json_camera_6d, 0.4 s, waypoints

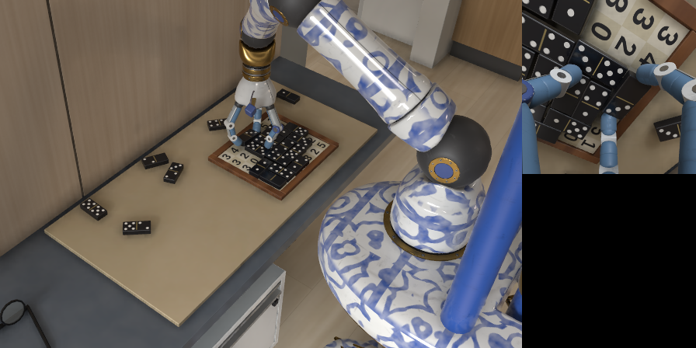R -15 -83 1498, -3 82 56, -80 -36 48, 60, tips 0 -38 147, 33 19 146, -33 19 146. Base. Camera 995, 5 -73 -68
{"arm": {"position": [-0.015, -0.083, 1.498], "rotation": [-0.594, 0.438, -0.674, -0.803, -0.357, 0.476], "gripper": 0.060, "thumb": [0.000, -0.038, 0.147], "index": [0.033, 0.019, 0.146], "middle": [-0.033, 0.019, 0.146]}, "base": [0.000, 0.000, 0.000]}

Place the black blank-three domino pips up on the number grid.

{"arm": {"position": [-0.015, -0.083, 1.499], "rotation": [-0.594, 0.438, -0.674, -0.804, -0.357, 0.477], "gripper": 0.068, "thumb": [0.000, -0.044, 0.147], "index": [0.035, 0.023, 0.146], "middle": [-0.035, 0.022, 0.146]}, "base": [0.000, 0.000, 0.000]}
